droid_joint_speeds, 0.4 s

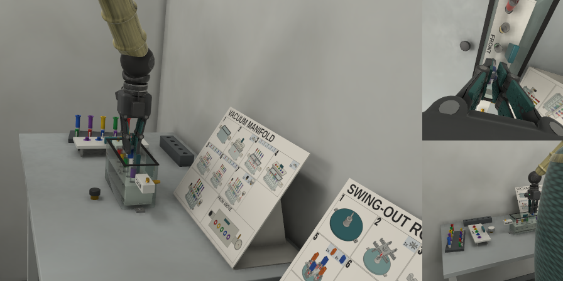R joints 143 31 14 118 -55 -41 -42, 640 -287 154, -1 0 -100, 99 -14 -1, 11. Torso joints 699. Camera 124 -1521 576, 51 82 -28, 86 -50 10

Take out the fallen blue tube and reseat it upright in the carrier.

[-0.12, -0.05, -0.04, -0.01, -0.07, 0.15, 0.05, 0.93, 0.000]
